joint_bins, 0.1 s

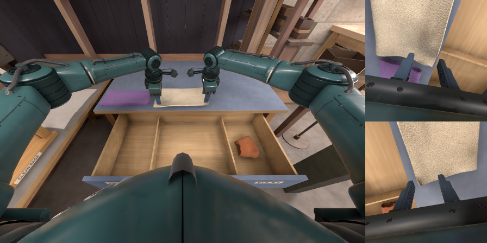R joints 87 19 -94 64 82 -78 -47, 612 -118 846, 18 -1 -98, 98 6 18, 48. L joints 87 22 -94 70 80 -79 -38, 597 120 846, 18 2 -98, -98 -4 -18, 48. Torso joints 320. Base. Head 0 50. Camera 106 0 1243, 64 0 -77, 0 -100 0

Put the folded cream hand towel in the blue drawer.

125 128 127 130 125 131 129 124 125 128 127 129 125 131 130 102 128 128 128 128 128 128
